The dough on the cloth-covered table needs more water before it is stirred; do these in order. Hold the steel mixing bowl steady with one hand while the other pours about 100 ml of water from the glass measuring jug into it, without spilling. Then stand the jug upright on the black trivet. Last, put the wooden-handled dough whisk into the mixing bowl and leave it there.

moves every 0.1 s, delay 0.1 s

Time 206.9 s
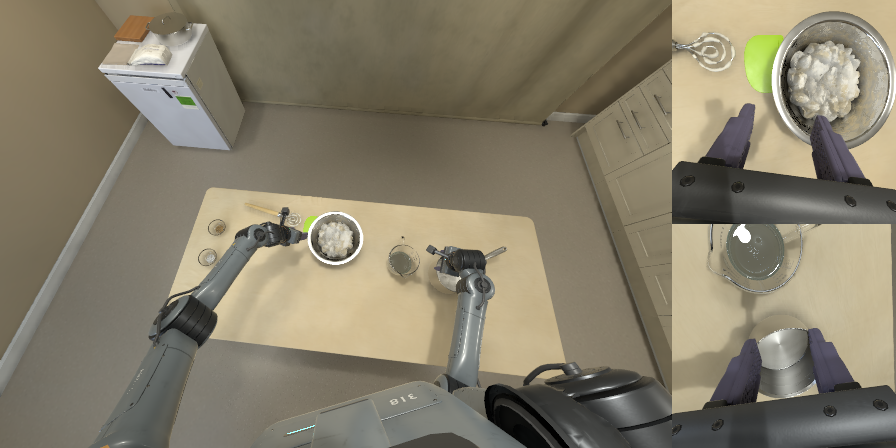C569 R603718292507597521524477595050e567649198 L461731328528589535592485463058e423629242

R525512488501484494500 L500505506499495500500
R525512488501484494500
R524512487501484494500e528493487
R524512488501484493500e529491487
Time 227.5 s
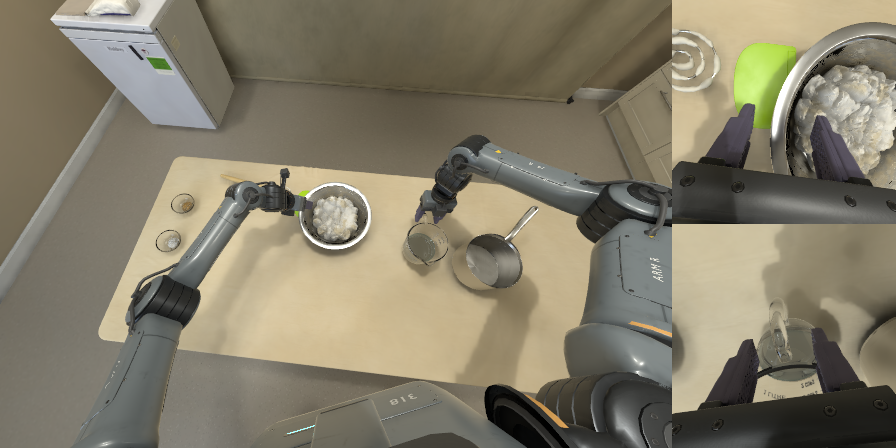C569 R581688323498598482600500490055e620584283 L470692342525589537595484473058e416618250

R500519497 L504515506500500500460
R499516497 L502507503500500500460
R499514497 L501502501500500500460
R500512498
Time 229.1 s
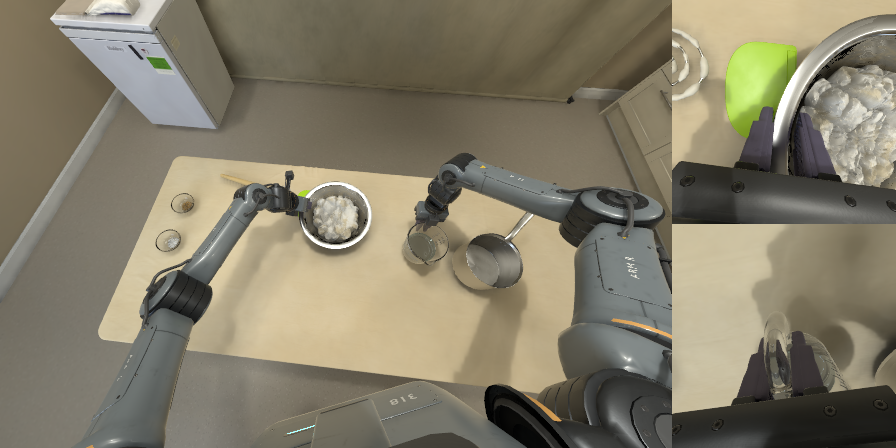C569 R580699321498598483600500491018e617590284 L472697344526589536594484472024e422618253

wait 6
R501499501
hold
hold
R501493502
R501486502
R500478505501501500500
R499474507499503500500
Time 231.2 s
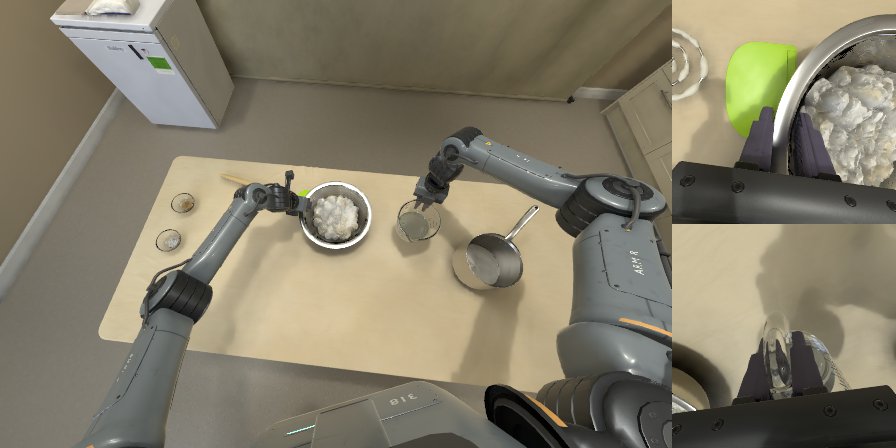C569 R577687338499600493591498459018e613587288 L472697344526589536594484472024e422618253

R495494527501514499500
R496494527501514499500
R495494527501513499500
R495494527501513499500
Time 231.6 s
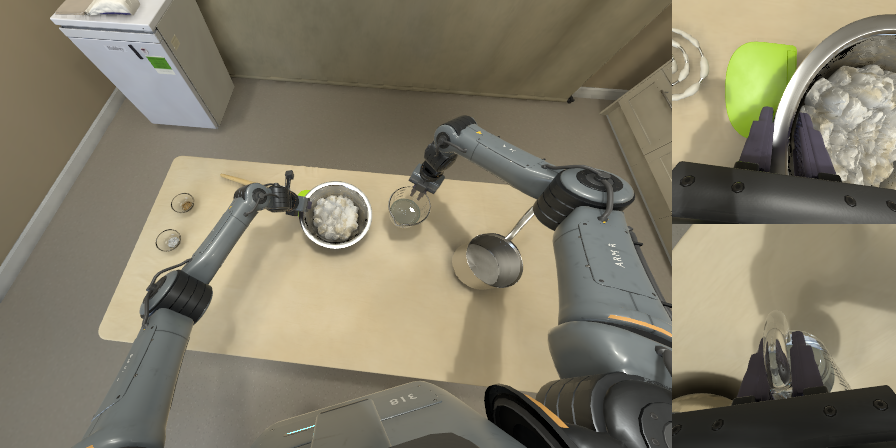C569 R575686350501600497580497440018e605588292 L472697344526589536595484472024e422618253

R495494526502514499500
R494493525503514499500
R492491523503512498500
R490489521503511497500
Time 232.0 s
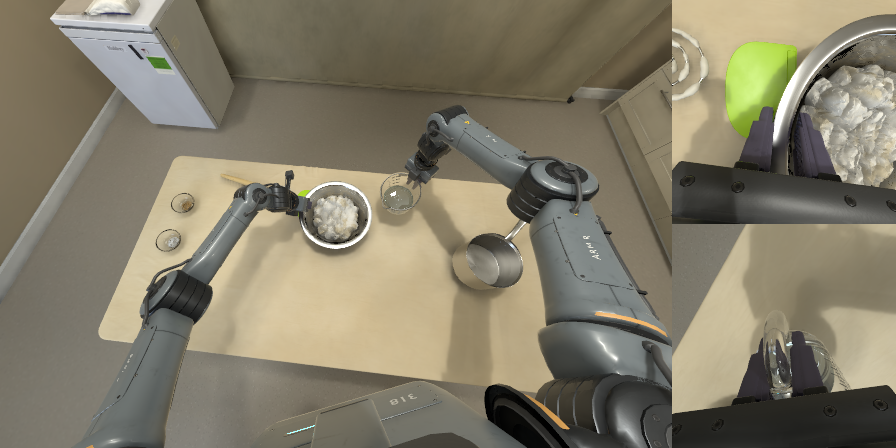C569 R573686361505600502565498424018e594589297 L472697344526589536595484472024e422618253

R489488516504510495500
R489488510505508494500
R488487505505505494500
R487486502504504494500
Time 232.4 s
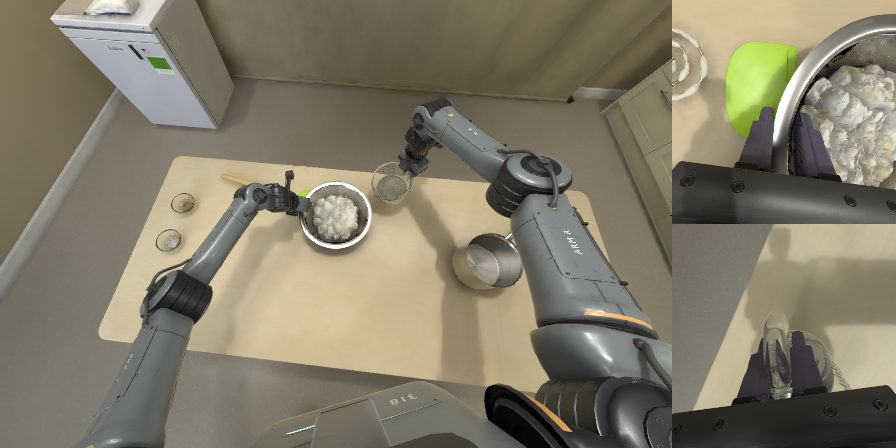C569 R569682368516598509552500415018e585588299 L472697344526589536594484472024e422618253

R487485500504503493500
R486484498505501493500
R486484495505500493500
R486484494504500492500e490493503
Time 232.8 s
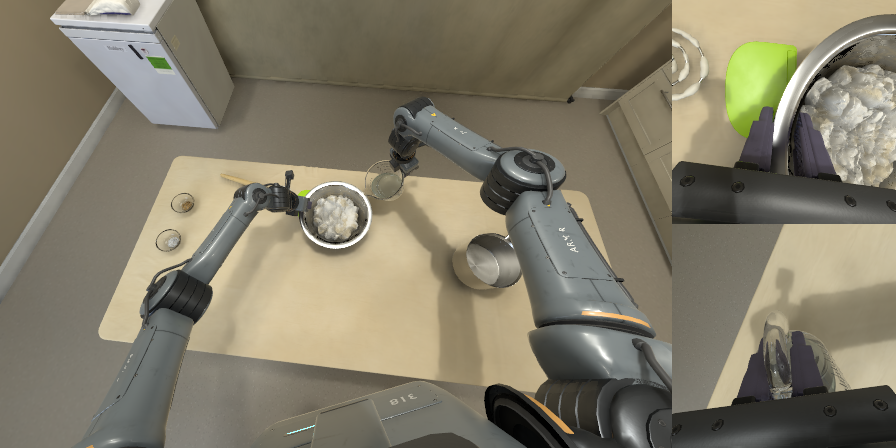C569 R563677368529594517548501413018e582586300 L472697344526589536595484472024e422618253

R486485494504500492500e486491504
R485485494504500493500e483489505
R489487495503500494500e485490504
R492489497502500496500e488493503
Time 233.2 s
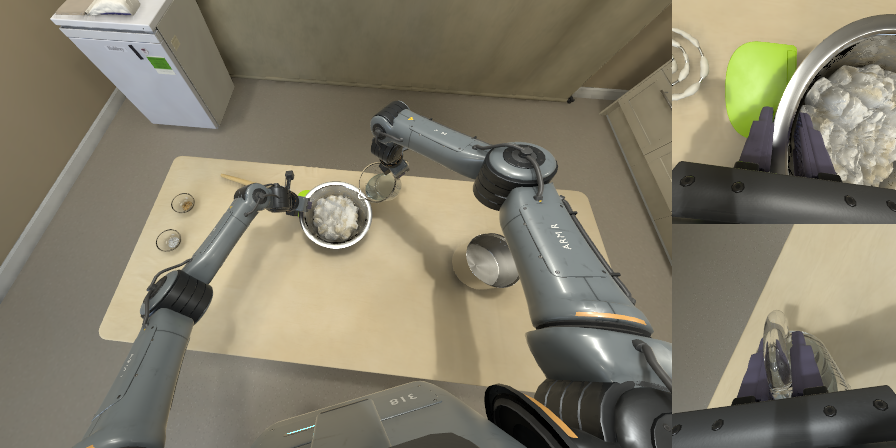C569 R557673364542588524548500412018e575583302 L472697344526589536595484472024e422618253

R497493499e497497501
R499495501500500500500e501498500
Re502498500
hold
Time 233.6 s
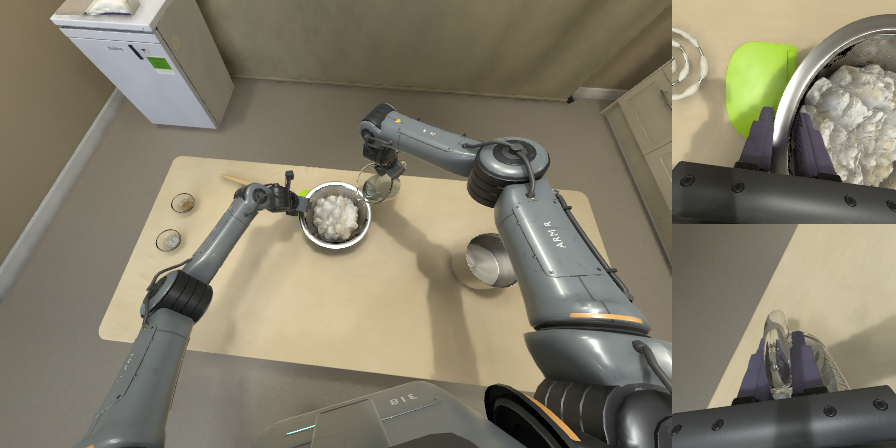C569 R555670363547585526548500412018e572582302 L472697344526589536595484472024e422618253

R499497501499500502500
hold
hold
hold
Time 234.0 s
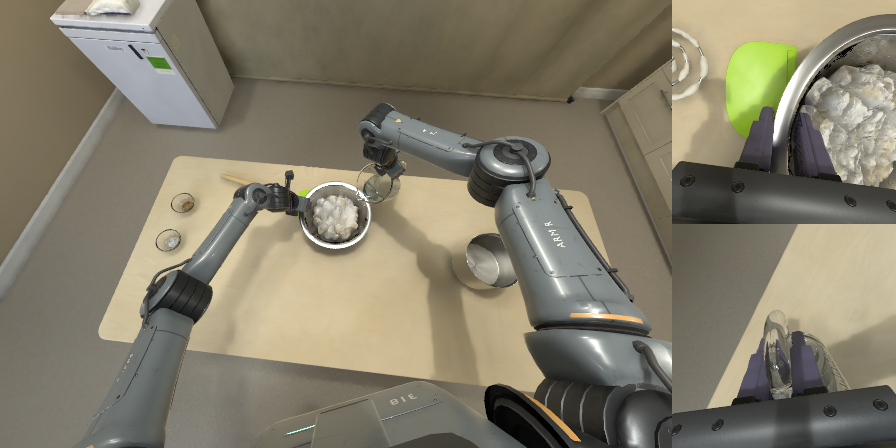C569 R555670363546585525548500412018e572582302 L472697344526589536594484472024e422618253

hold
hold
hold
hold
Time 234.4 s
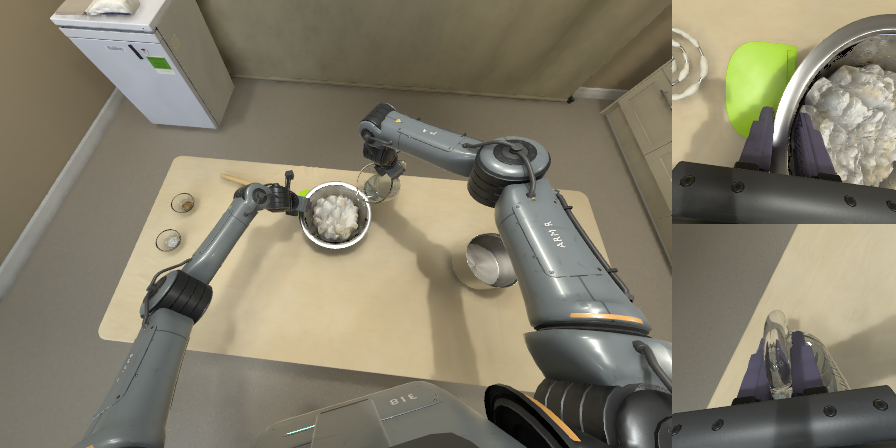C569 R555670363546585526548500412018e572582302 L472697344526589536594484472024e422618253

hold
hold
hold
hold
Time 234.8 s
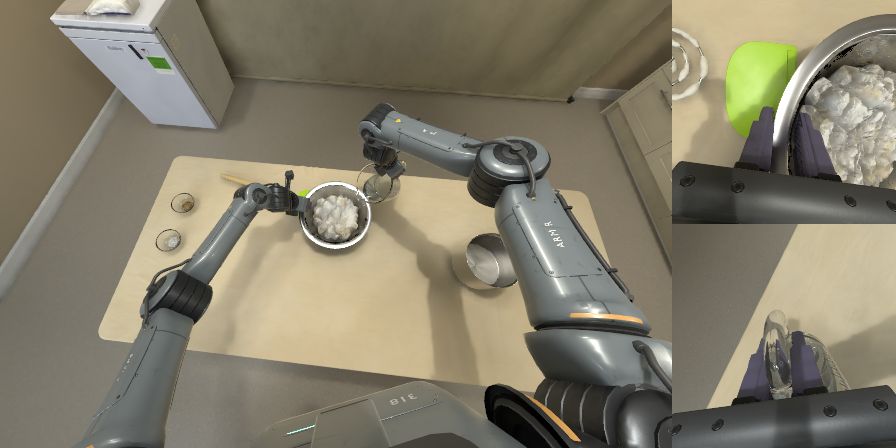C569 R555670363546585526548500412018e572582302 L472697344526589536594484472024e422618253

hold
hold
hold
hold
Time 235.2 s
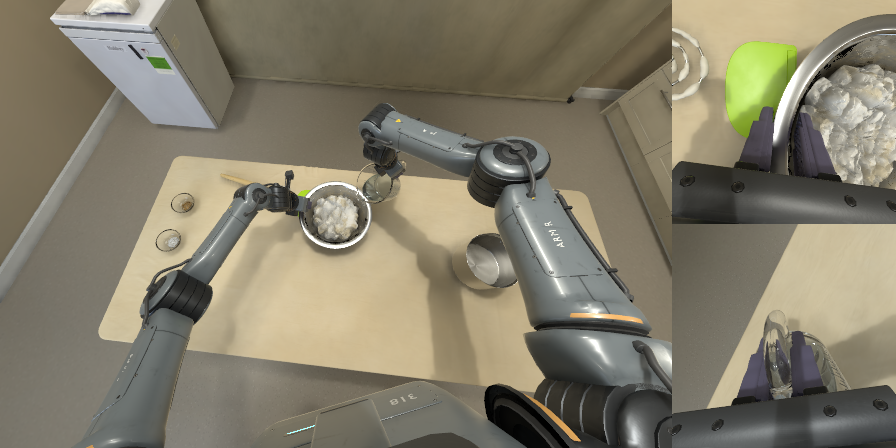C569 R555670363546585526548500412018e572582302 L472697344526589536594484472024e422618253

hold
hold
hold
hold
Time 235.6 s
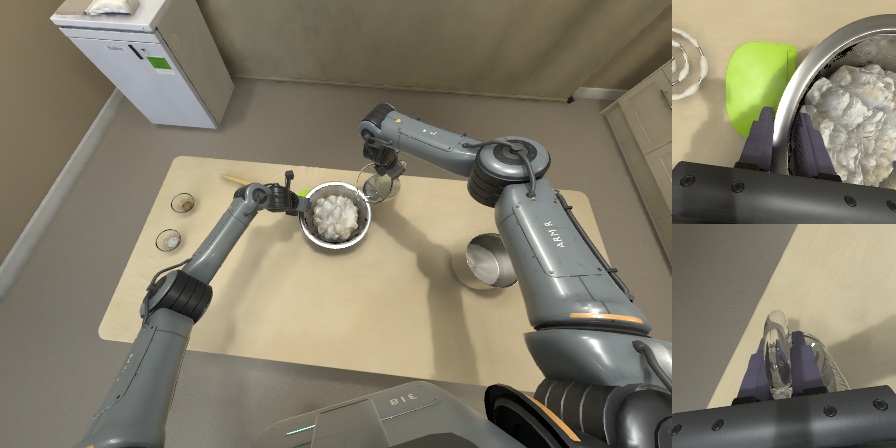C569 R555670363546585526548500412018e572582302 L472697344526589536594484472024e422618253

hold
hold
hold
hold
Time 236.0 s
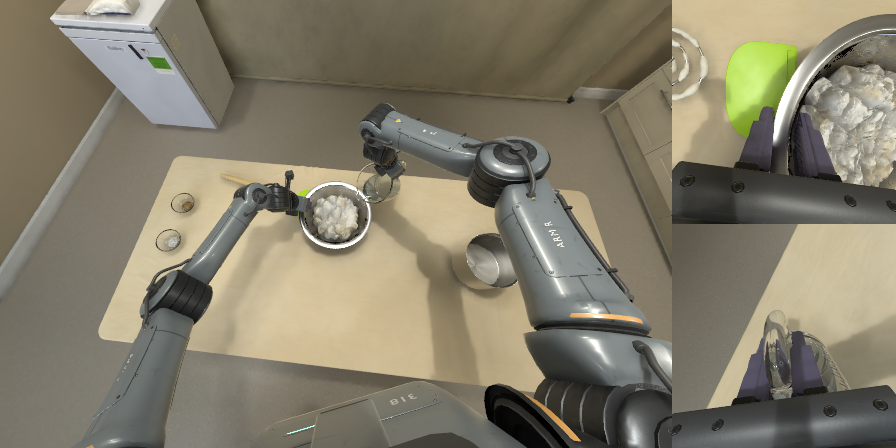C569 R555670363546585526548500412018e572582302 L472697344526589536594484472024e422618253

hold
hold
hold
hold
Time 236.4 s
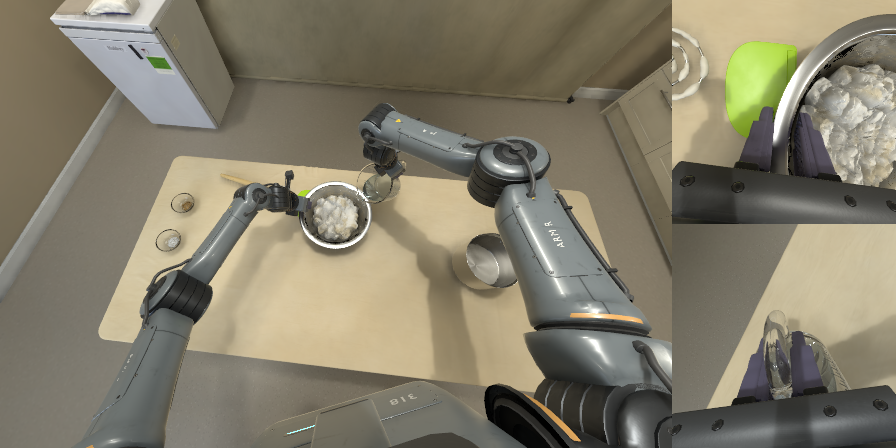C569 R555670363546585526548500412018e572582302 L472697344526589536594484472024e422618253

hold
hold
hold
hold
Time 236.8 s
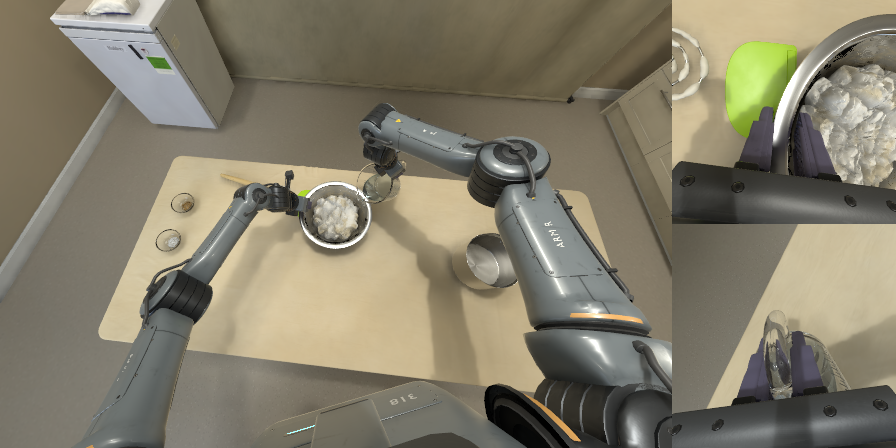C569 R555670363546585526548500412018e572582302 L472697344526589536594484472024e422618253

hold
hold
hold
hold
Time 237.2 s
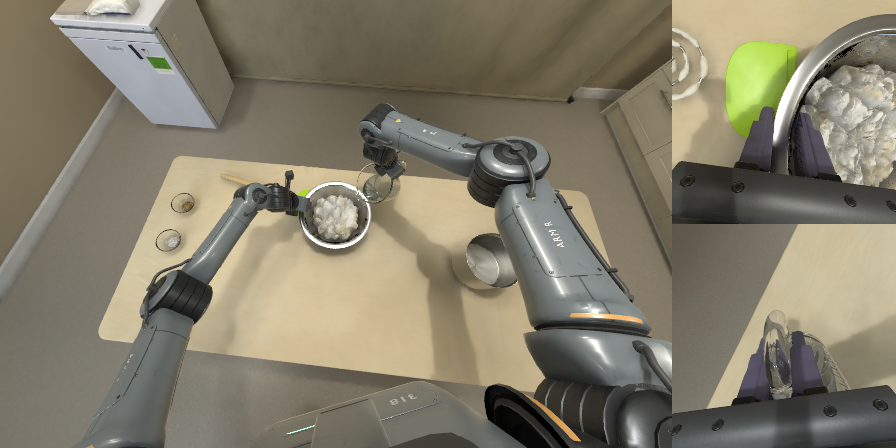C569 R555670363546585526548500412018e572582302 L472697344526589536594484472024e422618253

hold
hold
hold
hold
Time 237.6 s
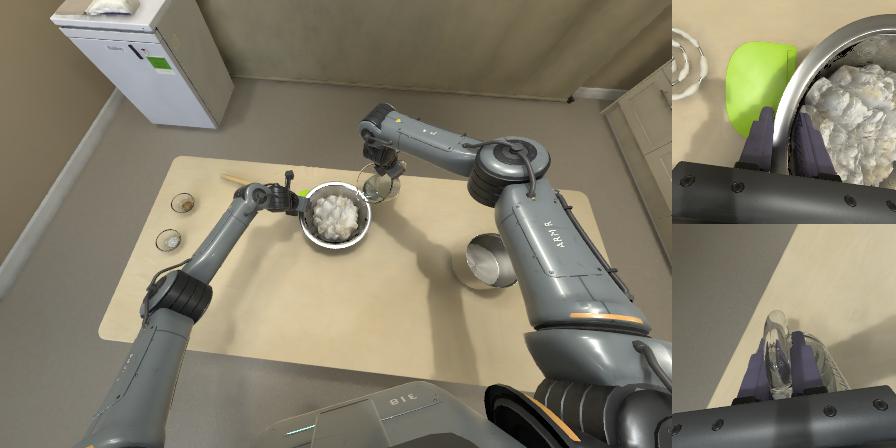C569 R555670363546585526548500412018e572582302 L472697344526589536594484472024e422618253

hold
hold
hold
hold
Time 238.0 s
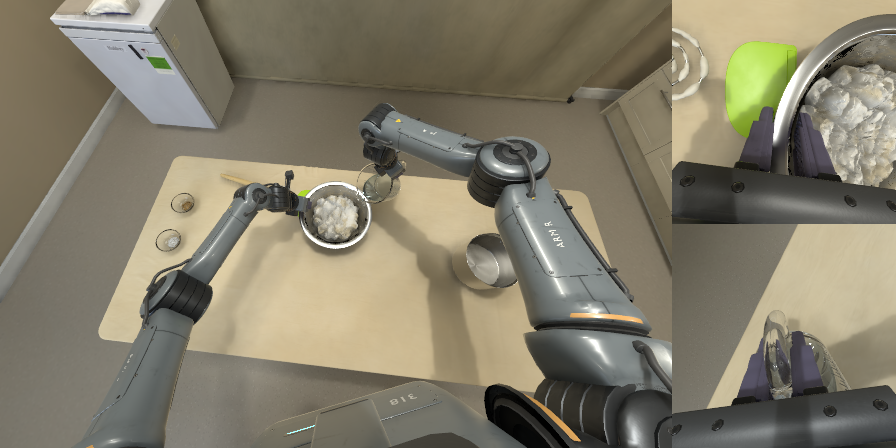C569 R555670363546585526548500412018e572582302 L472697344526589536594484472024e422618253

hold
hold
hold
hold
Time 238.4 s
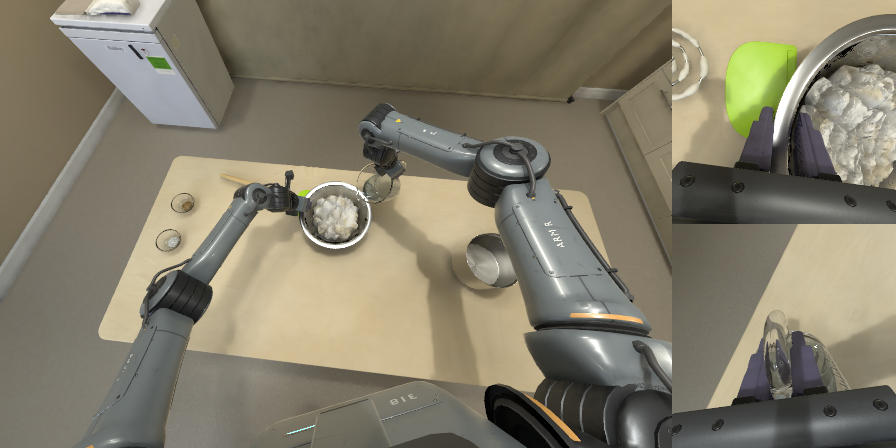C569 R555670363546585526548500412018e572582302 L472697344526589536594484472024e422618253

hold
hold
hold
hold
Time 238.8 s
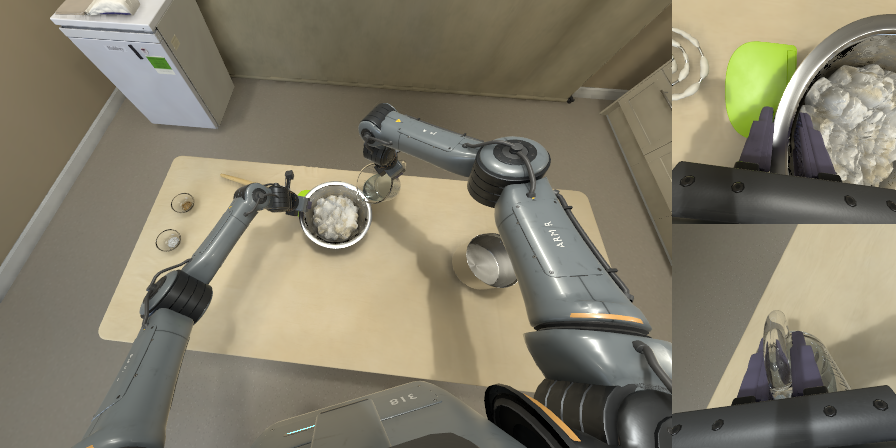C569 R555670363546585526548500412018e572582302 L472697344526589536594484472024e422618253

hold
hold
hold
hold
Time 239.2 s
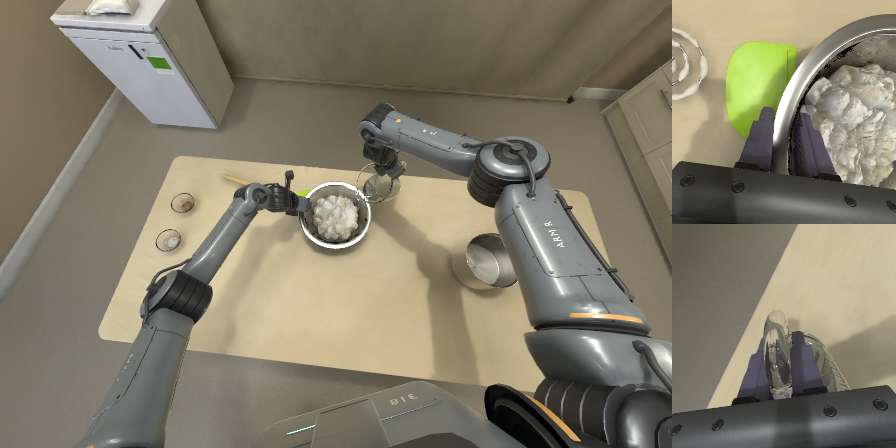C569 R555670363546585526548500412018e572582302 L472697344526589536594484472024e422618253

R499495501500500500500e496495502
R498493500501500498500e492494502
R496492500502500497500e490493502
R496493499502500497500e487491503
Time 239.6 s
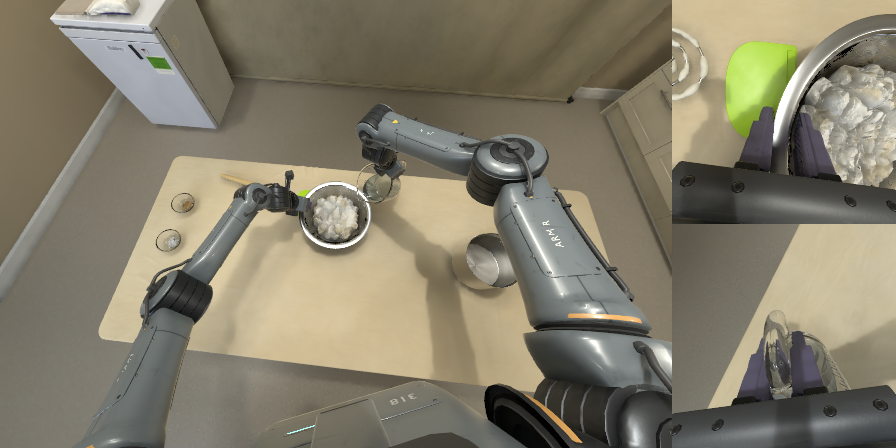C569 R555670363548584526548500412018e571581303 L472698344526589536594484472024e422618253

R497493500502500497500e487492503
R498493500502500498500e491494502
R499495500501500499500e494496501
R499495501500500499500e494495501
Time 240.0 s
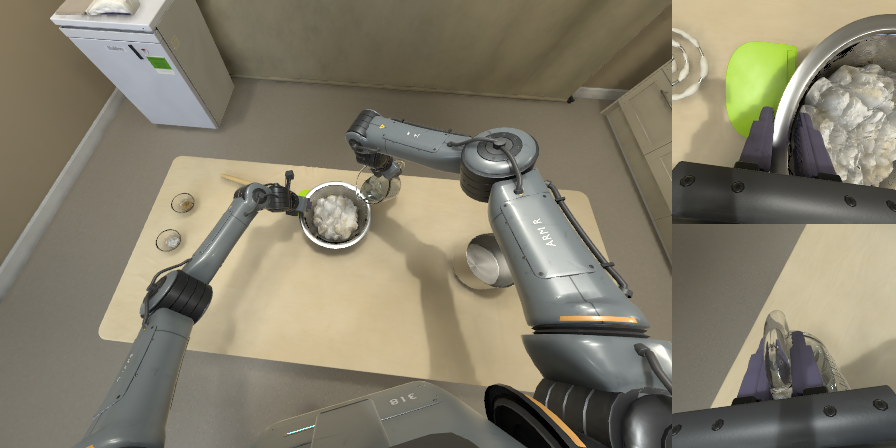C569 R554669362553579529548500412018e566578303 L472697344526590536595484472024e422618253

R499496501500500500500e496498502
R498495501501500500500e499498501
Re497497500
R498496501
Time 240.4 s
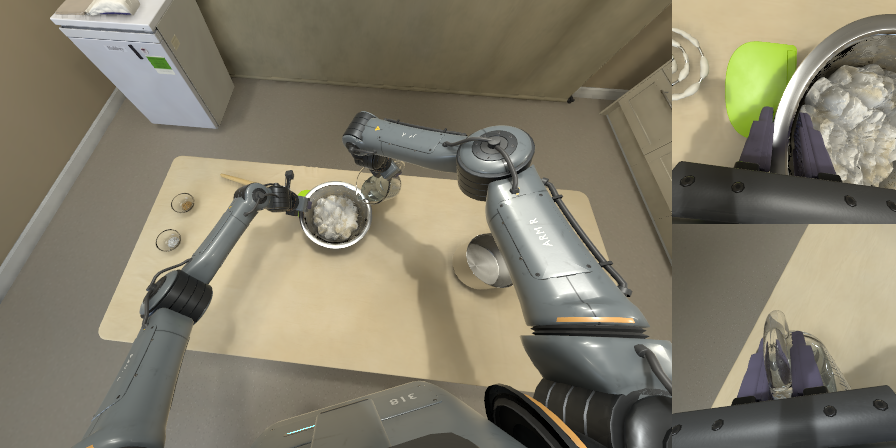C569 R554668362555578530548500412018e564577303 L472697344526590536595484472024e422618253

R499496500500500500500e497497501
Re495496500
R498496501500499500500
Re496497500
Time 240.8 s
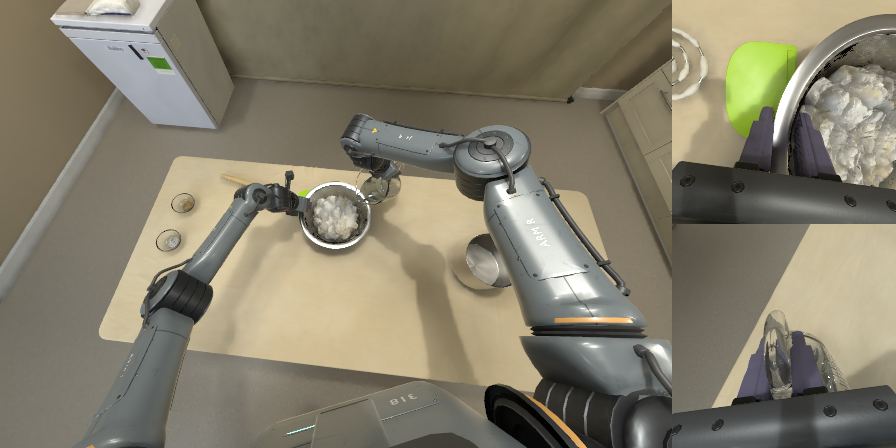C569 R553668362556577530548500412018e563577303 L472698344526590536594484472024e422618253

R499495501500500500500e496496501
R499495501501501500500e495496501
R499495502501500500500e496497501
R499496501e496498500 Le499503499
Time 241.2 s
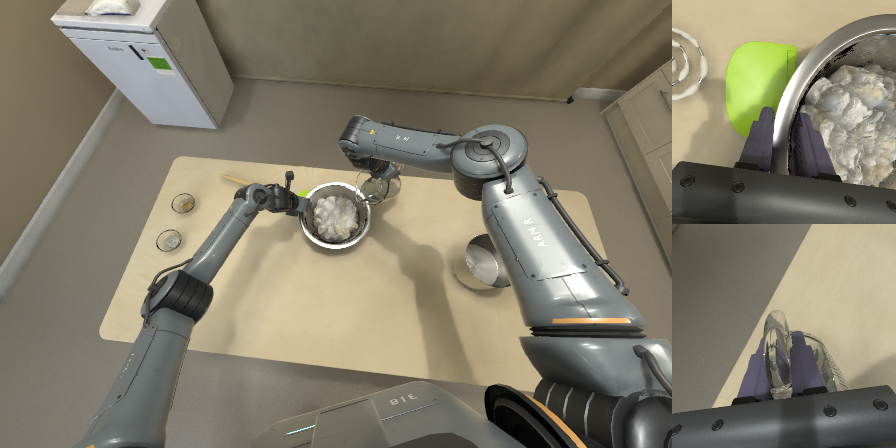C569 R553668362557576531548500412018e561577303 L472698344526590536594484472024e423618253

R499496501500500500500e497498501
R498496500500500500500e497498501
Re496497500
R499496501500500500500
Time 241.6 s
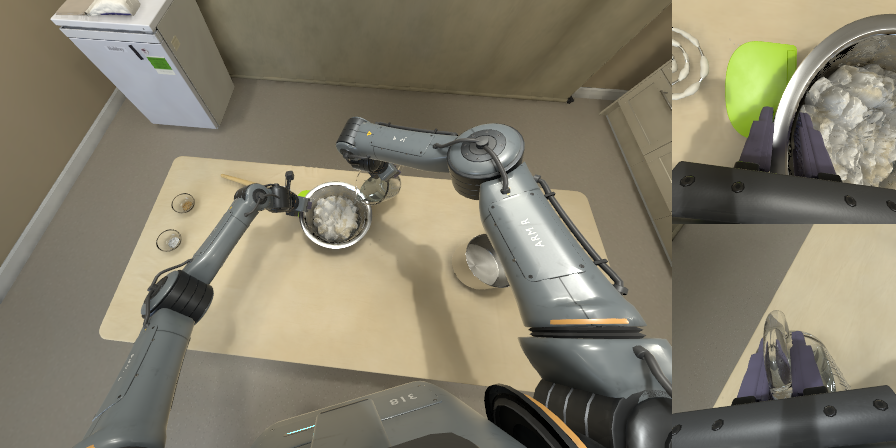C569 R553667362558575532548500412018e560576303 L472698344526590536595484472024e423618253

R499495501501500499500
Re495497500
hold
R499496501500500500500e496495501
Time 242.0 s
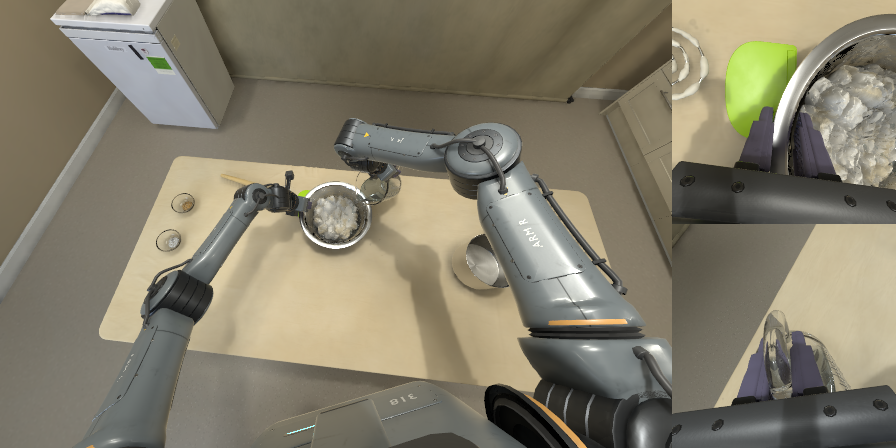C569 R552667362559574532548500412018e559576303 L472698344526590536595484472024e422618253

R499495501e495494501
R498495501500500500500
R499495501501500500500
hold
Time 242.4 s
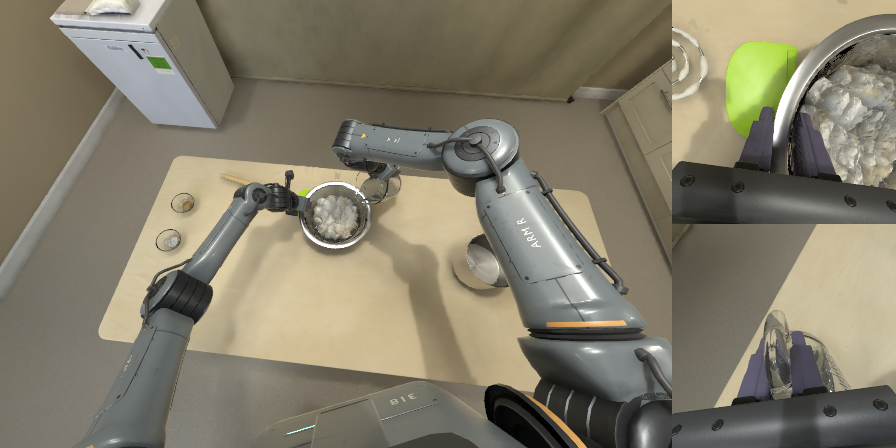C569 R552666362560573533548500412018e557574303 L472697344526590536594484472024e422618253

R499496500500500499500
hold
R498497501e496495500
R499496501501500500500
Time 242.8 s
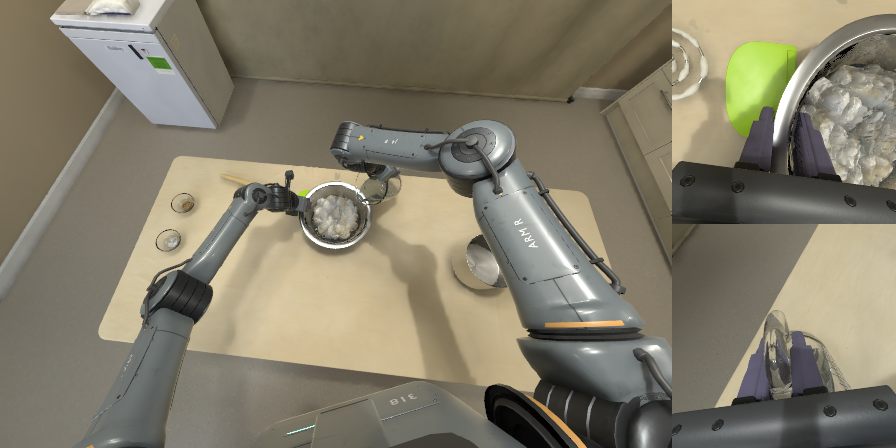C569 R552665361561572533548500412018e556574303 L472697344526590536594484472024e422618253

hold
R499496501500500499500
R499496501
hold
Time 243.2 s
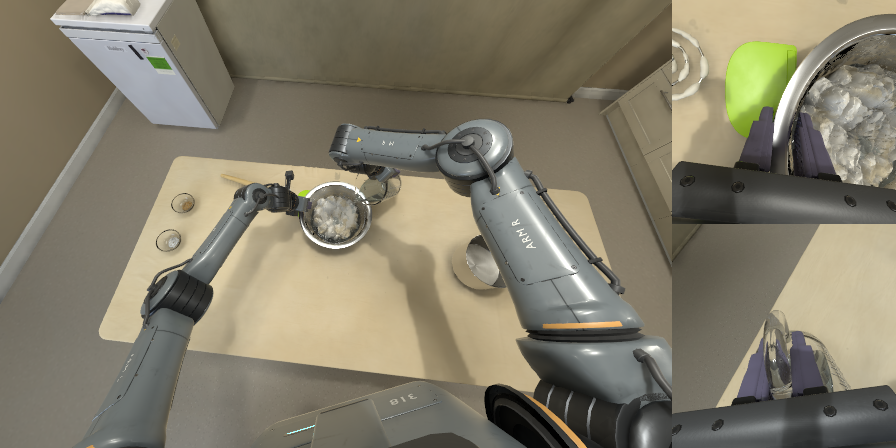C569 R552665361562571534548500412018e555574303 L472697344526590536594484472024e422618253

R501499502499500503500
R503502504497500506500
R507505505495500509500e520492503
R508507505493500513500e525493503 Le500501500
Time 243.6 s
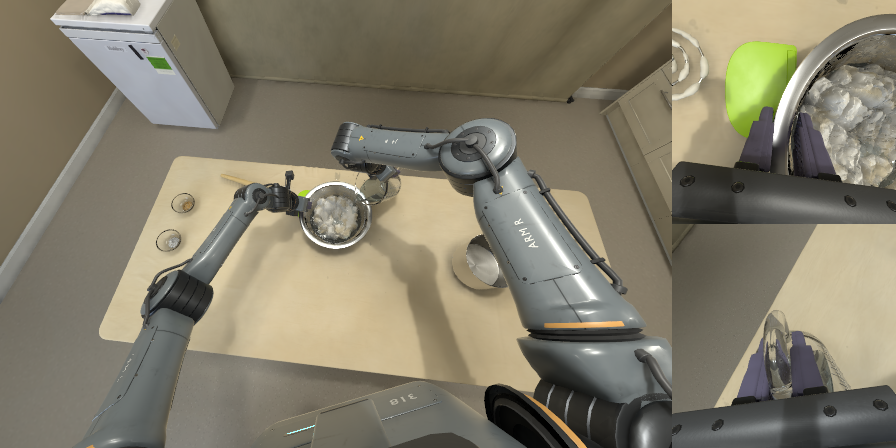C569 R552666362559574532548500412018e557573303 L472697344526590536594484472024e422618253

R508508506493500514500e530494502
R506508506493500514500e526496501
R504506504494500512500
R502503503495500509500
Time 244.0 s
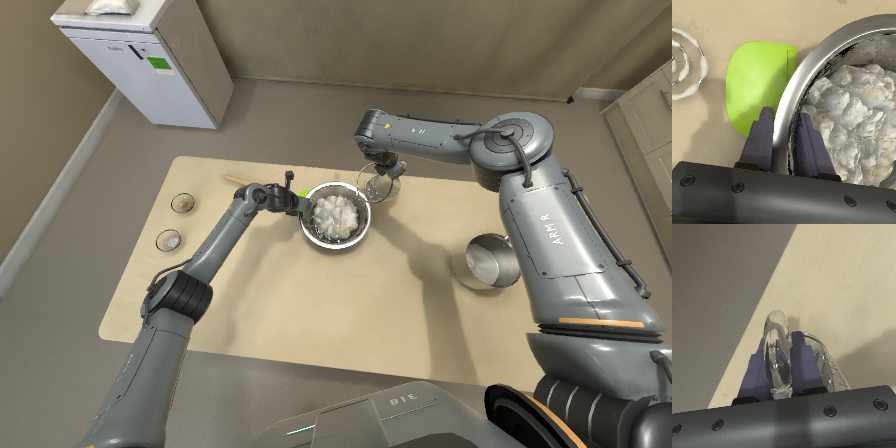C569 R556671363544587524548500412018e568571304 L471698344526590536594484472024e422618253

R501500502497500505500
hold
R500497502500500502500
hold
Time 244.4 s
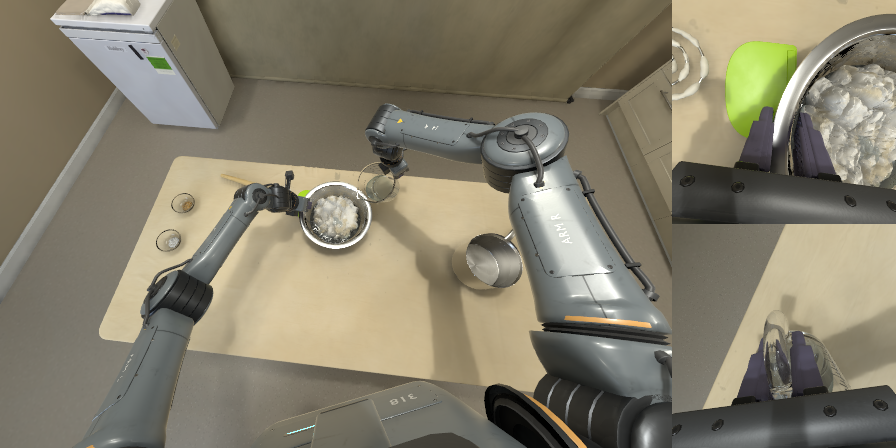C569 R557673364537591520548500412018e572572304 L472698344526590536594484472024e422618253

hold
R498496501
hold
R501498502499500502500
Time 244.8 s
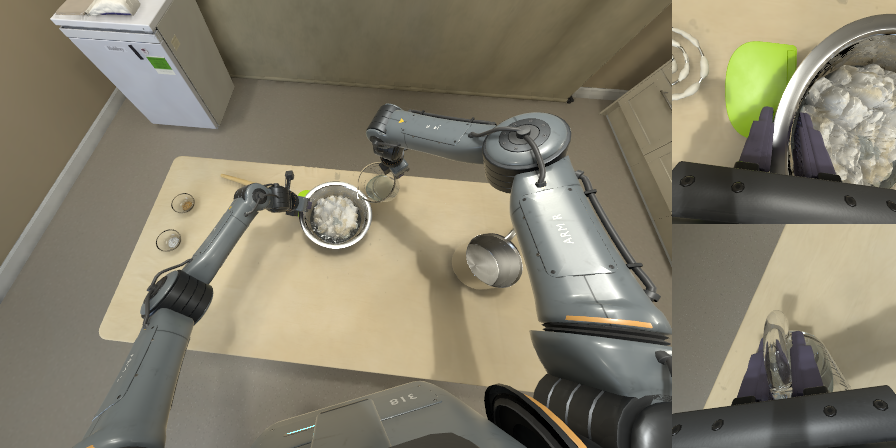C569 R557673364536591520548500412018e572571304 L472698344526590536594484472024e422618253

R504500504498500504500
R509505506496500508500
R514511509494500512500
R520513510492501515500
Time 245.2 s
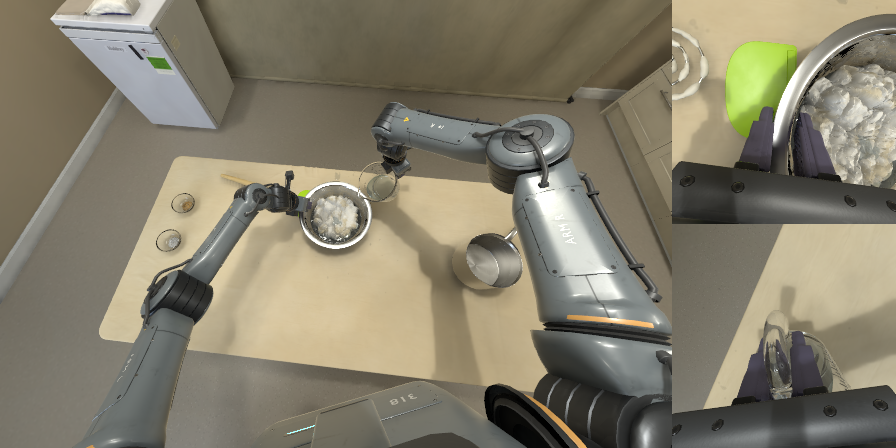C569 R558675365531593517548500412018e575572303 L472698344526590536594484472024e423618253

R524512508492502516500
R528505504493504516500
R532496497493507516500
R535485490494510514500
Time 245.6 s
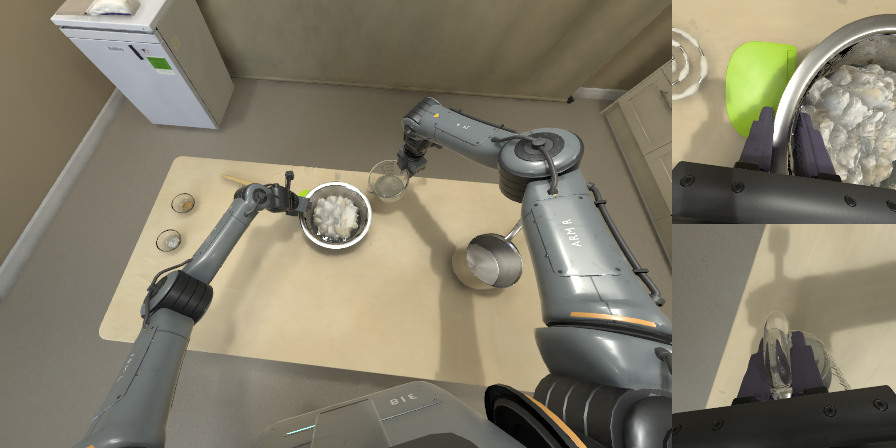C569 R569681367510599506545501411018e583577302 L472697344526590536594484472024e422618253

R536476483496512511500
R534470479497513510500
R534468478497513509500
R534468477498514508500 L500500503500499501534
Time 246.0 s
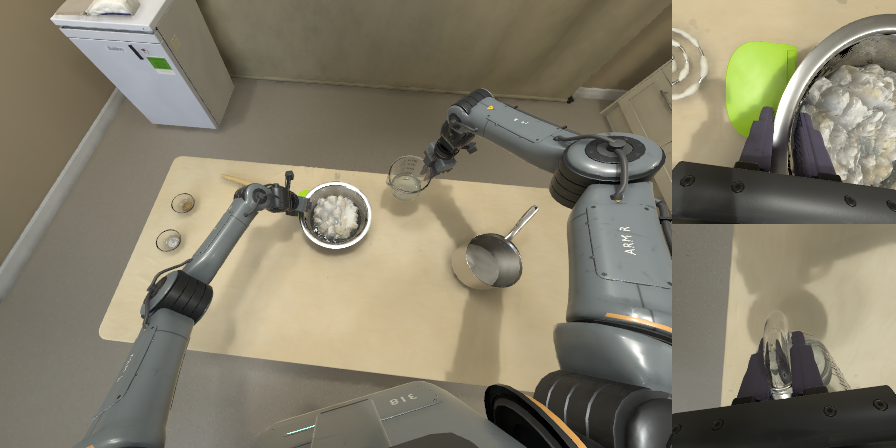C569 R584674360494600500529502404018e604573295 L471698344526589536594484472024e422618253

R533469477498514508500
R535473475498514508500
R536478473498516507500
R537483470499517506500
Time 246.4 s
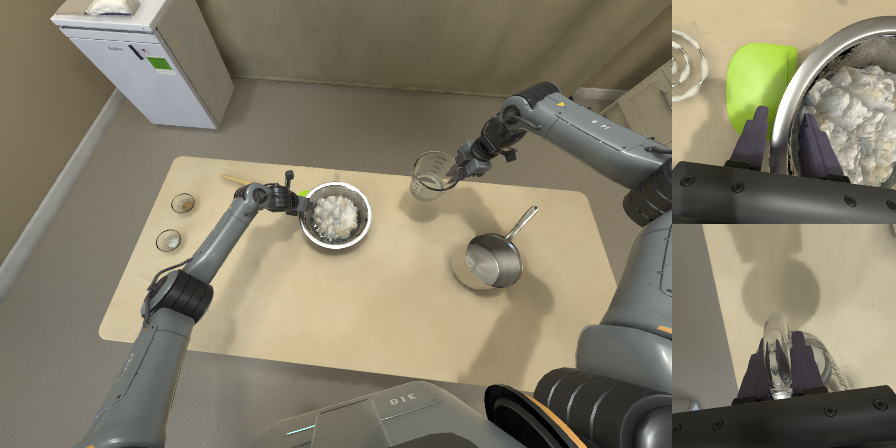C569 R600662349485599500508501400018e625568282 L471697345526590536595484472041e423618253

R537489467499517504500
R535493467500518503500 L500498499
R534496468500518502500 L498493498
R533496468500518503500 L496485495
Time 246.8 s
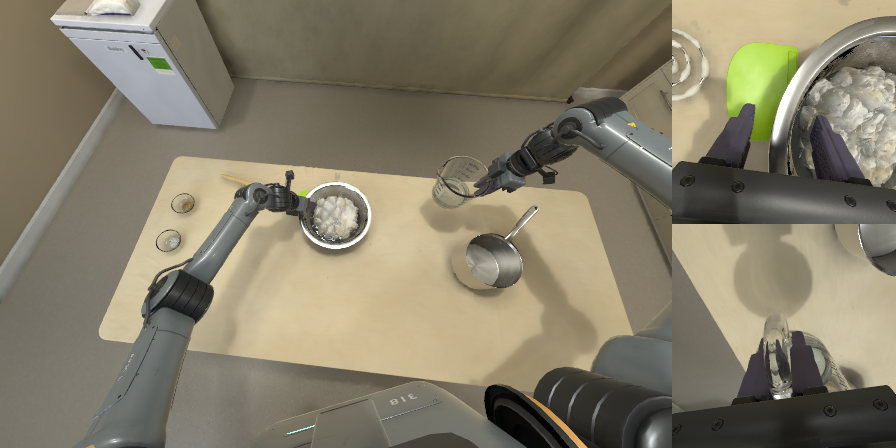C569 R614658337482598503484500401018e640567263 L471698344525590536595484472058e422618253

R533497468500518503500 L493477492
R532497469500518502500 L492471489
R530497470501517502500e513504459 L492470488
R530497471501518502500e510506457 L493474491
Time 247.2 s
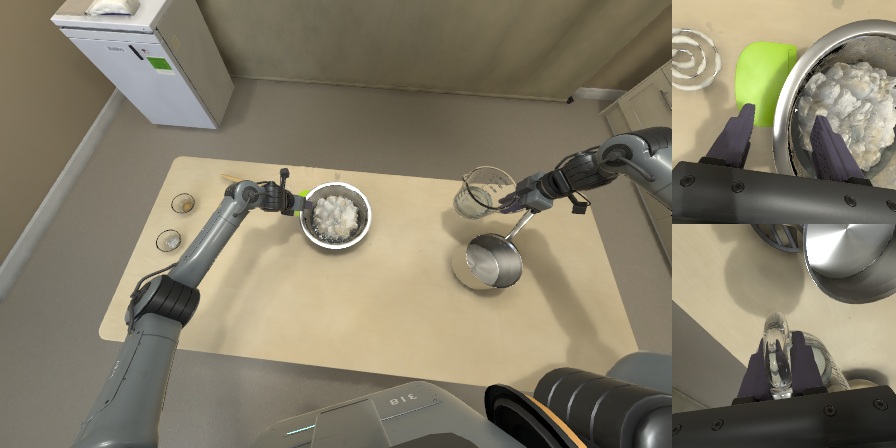C569 R631658320483598508454500411018e648568245 L469688341525590536595484473058e415617250

R530497470501518502500e508506458 L496483494
R530496470501518502500e506506459 L499491497
R530496471501518502500e503506460
R530497471501518502500 L500499501
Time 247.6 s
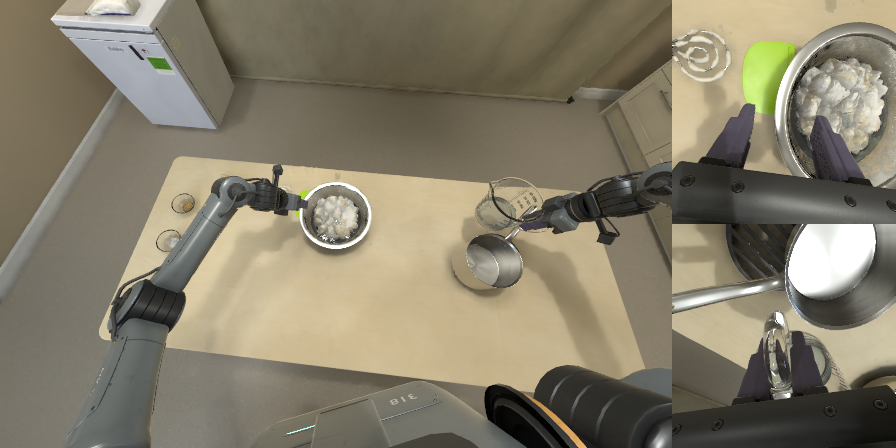C569 R642658308486598512433500425018e652571227 L466680337525590536595485473058e410616248

R530497471502518501500
R530497470502517501500e499496463
R530497470502517501500 L501500500
R531496470501518501500
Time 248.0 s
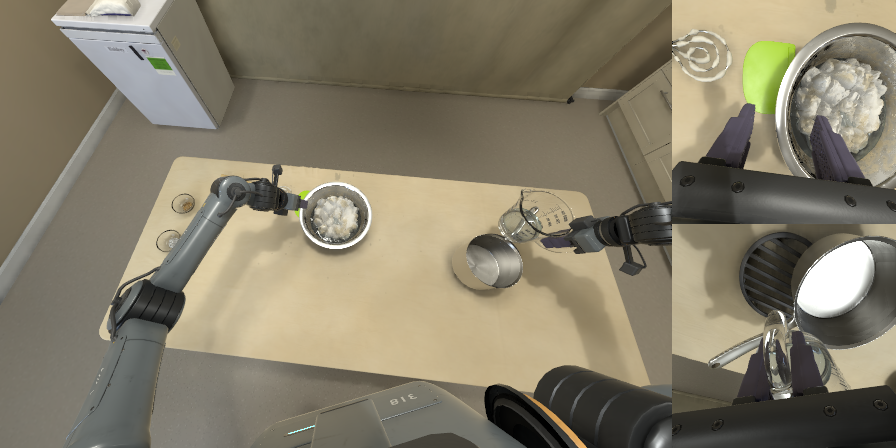C569 R657658293490598516413499450018e652571212 L466679337525590536595484473058e410616248

R531496472502518501500
R527504474502516501500
R520515480502512501500e495509481
R512525488502507500500
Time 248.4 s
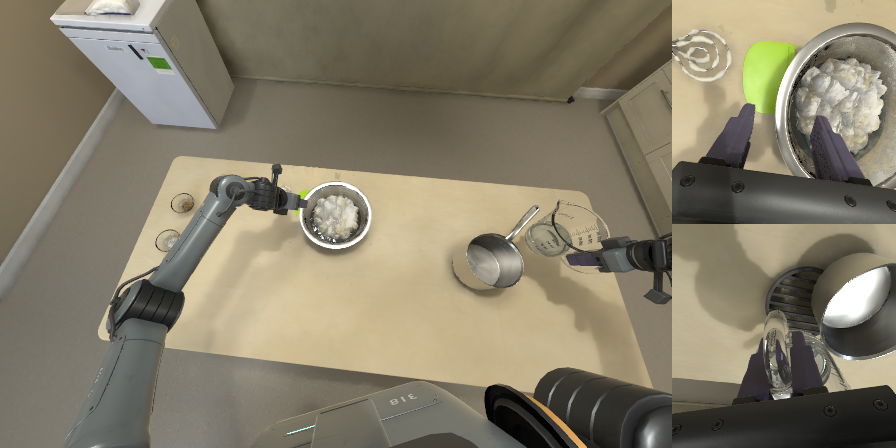C569 R670658280495598517403499475018e650570201 L466679337525590536595484473058e410616248

R505531497
R502533501
R500533502
R500532502
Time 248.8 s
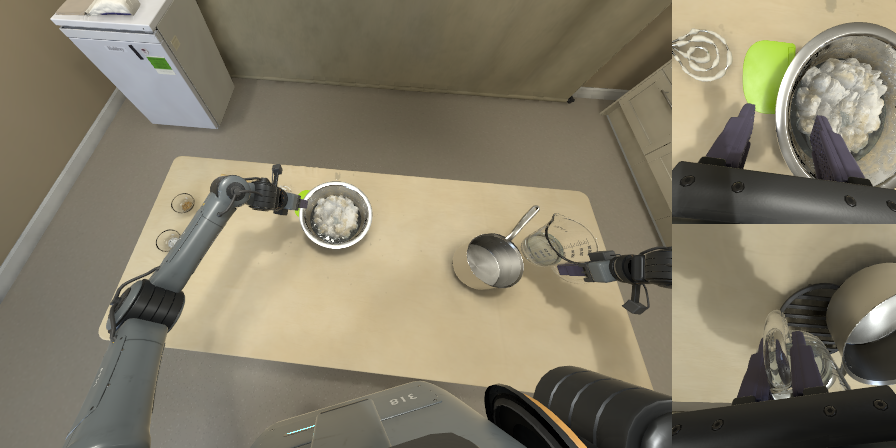C569 R673673276496598517402499482018e650574202 L466679337525590536595485473058e410616248

R500530502e499512505
R500523502
R500514502
R501509501
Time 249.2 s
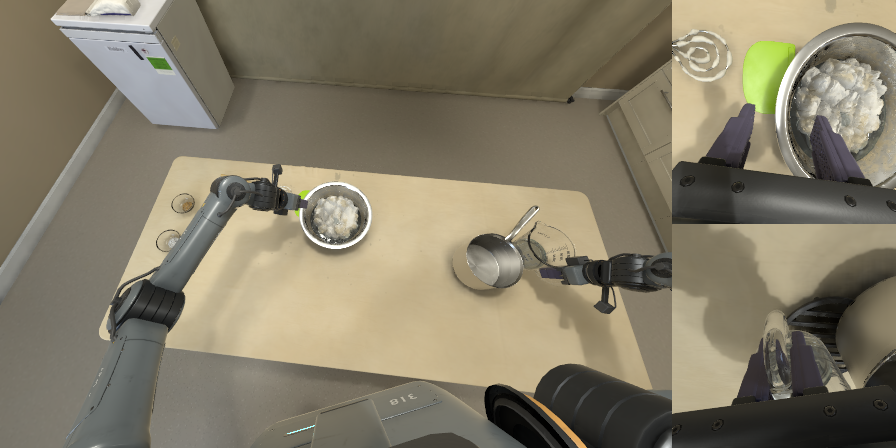C569 R673688277496598517402500481018e651578208 L466679337525590536595485473058e410616248

R502507501
R501507501
R500506502
R500503502
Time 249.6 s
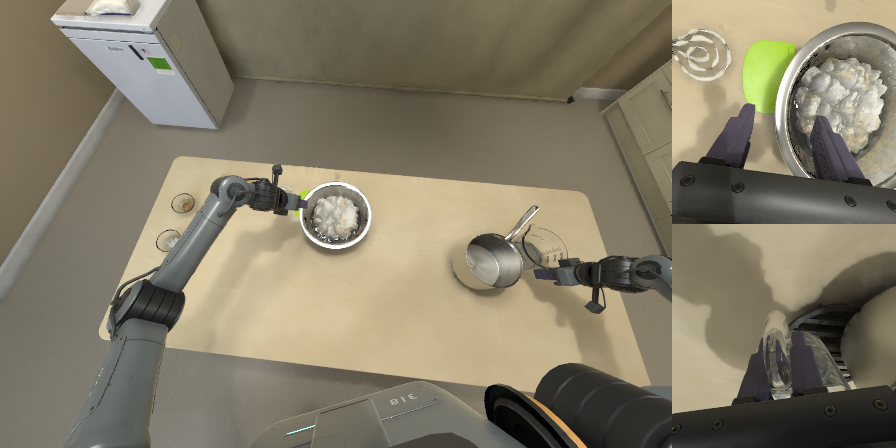C569 R673693277496598517402500481018e651580210 L466679337525590536595484473058e410616248

hold
R501497500503500501500
hold
R501497501503500500500
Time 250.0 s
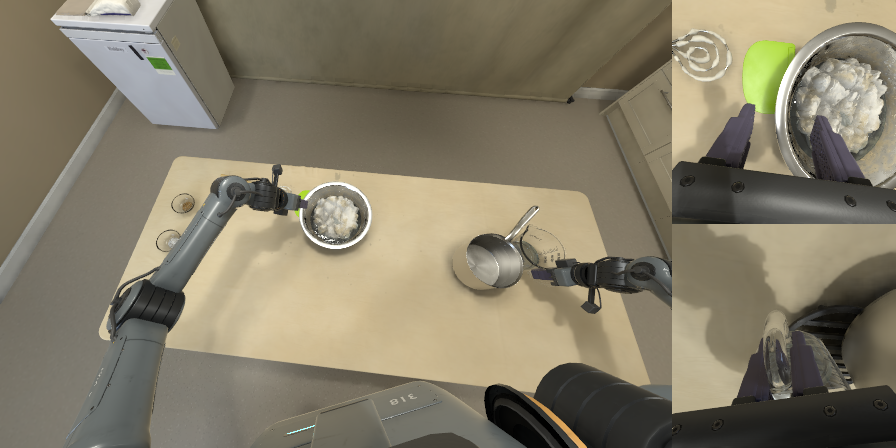C569 R673695277496598518402499481018e651580211 L466679337525590536595484472058e410616248

hold
hold
R501496501503500501500
hold
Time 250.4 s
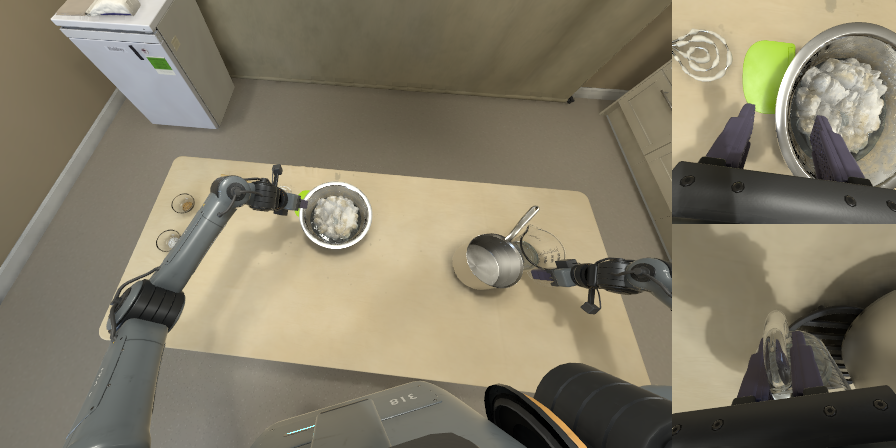C569 R673695277496598519402500481018e651580210 L466679337525590536595484473058e410616248

R502497502503500500500 L502500501
R501497502
hold
hold
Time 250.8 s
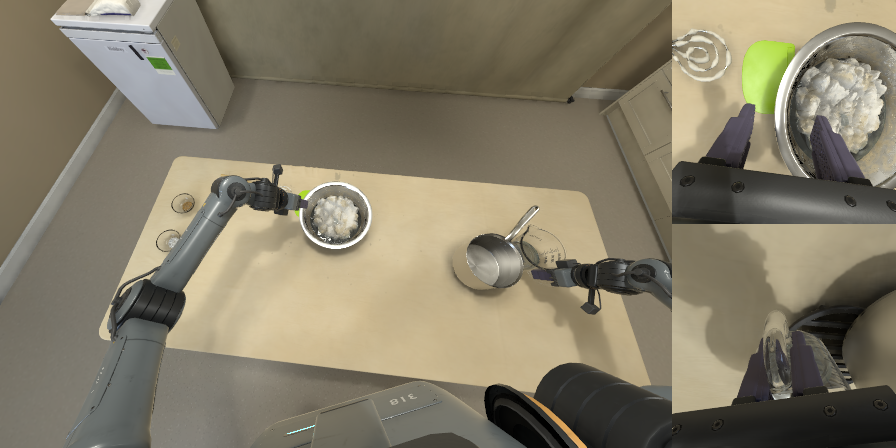C569 R673695277496598519402500481018e651580210 L466679337525590536595484472058e411616248

hold
hold
R501499502500500500537
hold
